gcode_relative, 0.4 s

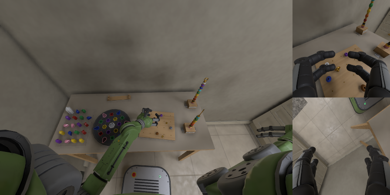R 300 -634 219, 0 0 -100, 51 86 0, 126, tips 18 -74 147, 18 74 147, -18 74 147, -18 -74 147. L 467 -23 119, 70 -48 -53, -57 -82 0, 27, tips 18 22 131, 18 -22 130, -18 -21 131, -18 22 131. Base. Camera 104 2 812, 58 4 -81, 6 -100 0

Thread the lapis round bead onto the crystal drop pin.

T2 G91 G1 X10.6 Y38.0 Z-39.1 A-0.3 B0.2 C3.0 S27.5
